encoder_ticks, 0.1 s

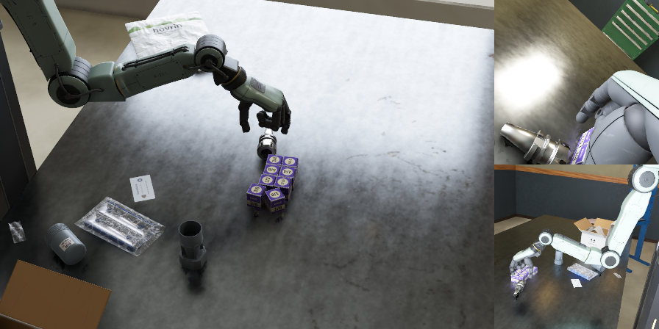R joints -16 7 103 -4 -72 6, 600 158 95, 0 0 -100, 98 18 0, 51, tips 20 8 149, 20 104 150, 8 52 89, -13 49 80. Torso joints 743. Camera 1046 -1381 1392, -23 71 -66, 96 28 -3
1864,2123,3215,2008,1227,2115,51,20,8,149,20,104,150,8,52,89,-13,49,80,743

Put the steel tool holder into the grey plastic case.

1867,2123,3211,2012,1231,2109,49,20,11,149,20,103,150,8,52,90,-13,49,80,743
